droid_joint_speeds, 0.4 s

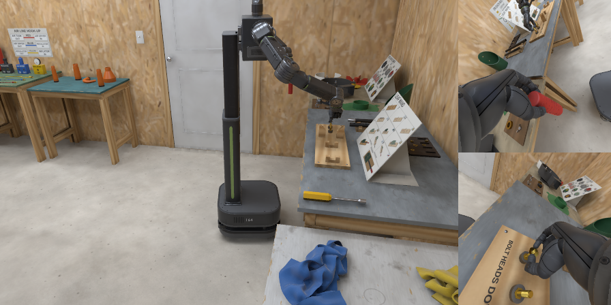R joints 30 61 -57 78 -69 50 107, 441 -331 934, -9 5 -99, 43 90 0, 8, tips 14 24 91, 15 51 92, 5 38 53, -8 34 48, -18 34 44. L joints 6 88 -49 134 -115 26 167, 301 240 1029, 0 0 -100, -50 86 0, 22, tips 13 -19 105, 19 -54 105, 5 -54 105, -8 -36 47, -18 -35 43. Torso joints 927. Base. Camera -52 -2069 1595, -3 90 -43, 100 3 -3

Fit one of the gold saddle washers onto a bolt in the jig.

[-0.02, -0.06, 0.00, -0.09, 0.01, -0.01, -0.07, 1.00, 0.000, 0.000, 0.000, 0.000, 0.000, 0.000, 0.000, 0.000, 0.000, 0.000, 0.000, 0.000, 0.000, 0.000, 0.000, 0.00, 0.00, 0.00, 0.00, 0.00, 0.00, 0.00, 0.91, 0.000, 0.000, 0.000, 0.000, 0.000, 0.000, 0.000, 0.000, 0.000, 0.000, 0.000, 0.000, 0.000, 0.000, 0.000, 0.000, 0.000, 0.000, 0.000]
